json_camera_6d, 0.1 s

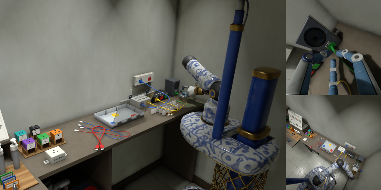R 318 -16 2052, -61 9 78, 33 93 15, 19, tips 0 -17 146, 15 9 146, -15 9 146. Base. Camera 1556, 5 -93 -36
{"arm": {"position": [0.318, -0.016, 2.052], "rotation": [0.718, -0.348, 0.603, 0.329, 0.933, 0.147], "gripper": 0.019, "thumb": [0.000, -0.017, 0.146], "index": [0.015, 0.009, 0.146], "middle": [-0.015, 0.009, 0.146]}, "base": [0.000, 0.000, 0.000]}

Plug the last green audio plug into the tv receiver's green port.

{"arm": {"position": [0.318, -0.020, 2.046], "rotation": [0.701, -0.350, 0.621, 0.339, 0.930, 0.141], "gripper": 0.019, "thumb": [0.000, -0.017, 0.146], "index": [0.015, 0.009, 0.146], "middle": [-0.015, 0.008, 0.146]}, "base": [0.000, 0.000, 0.000]}
